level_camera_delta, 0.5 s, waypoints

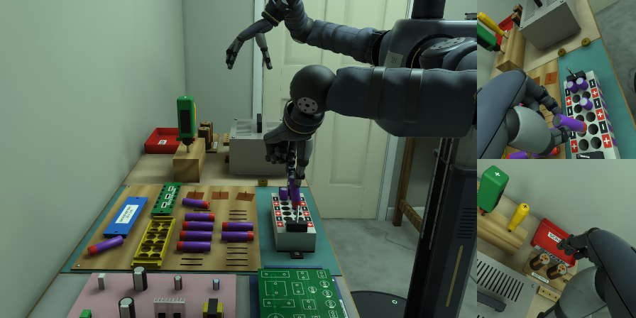R 35 143 1182, 0 100 0, -100 0 6, 96, tips 15 -12 123, 21 106 124, 4 106 125, -13 107 122, -28 104 102. L 110 296 689, 4 100 4, 25 3 -97, 5, tips 15 -33 124, 15 -62 126, 7 -44 67, -10 -42 60, -21 -40 54. Base. Camera 430, 0 35 94, 100 -1 0

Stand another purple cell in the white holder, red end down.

R500500500 L502510500504501490495t500495499i501505499m500500499r500500500l500500500 B500500500
